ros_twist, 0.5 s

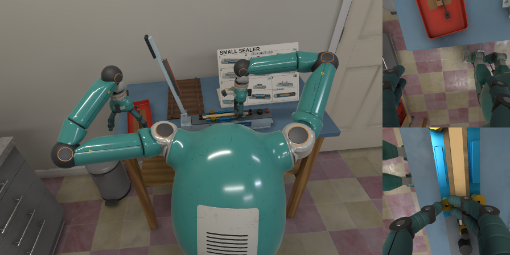R 375 -51 91, -1 2 -100, 100 8 -1, 9, tips 0 -13 144, 12 11 145, -12 14 146. L 183 404 173, 0 0 -100, 0 -100 0, 126, tips 0 75 145, 12 -74 147, -12 -74 147. Base. Camera -548 11 826, 74 13 -66, 11 -99 -8

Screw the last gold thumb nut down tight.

right_twist: {linear: {x: 0.001, y: 0.001, z: 0.001}, angular: {x: -0.02, y: 0.01, z: -1.13}}
right_gripper: {position: 0.002}
right_thumb: {thumb_x: 0.000, thumb_y: 0.002, thumb_z: 0.000}
right_index: {index_x: 0.000, index_y: 0.000, index_z: 0.000}
right_middle: {middle_x: 0.000, middle_y: 0.000, middle_z: 0.000}
left_twist: {linear: {x: 0.000, y: 0.000, z: 0.000}, angular: {x: 0.00, y: 0.00, z: 0.00}}
left_gripper: {position: 0.126}
left_thumb: {thumb_x: 0.000, thumb_y: 0.000, thumb_z: 0.000}
left_index: {index_x: 0.000, index_y: 0.000, index_z: 0.000}
left_middle: {middle_x: 0.000, middle_y: 0.000, middle_z: 0.000}
cmd_vel: {linear: {x: 0.000, y: 0.000}, angular: {z: 0.000}}
